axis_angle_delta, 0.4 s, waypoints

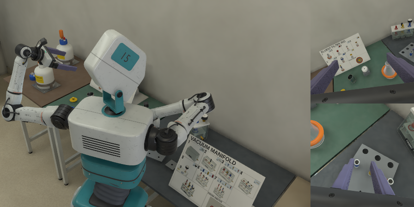R 443 -28 134, 55 13 -82, 23 -97 0, 42. L 410 415 506, 74 -43 -51, -59 -78 -20, 128. Base. Camera -985 -523 1416, 77 25 -59, 32 -95 2

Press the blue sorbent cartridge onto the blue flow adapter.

right position: -1.7 1.0 -4.2; rotation: 0.00 0.00 1.00 1.5
left position: 0.1 -0.1 0.0
base: 0.0 0.0 0.0
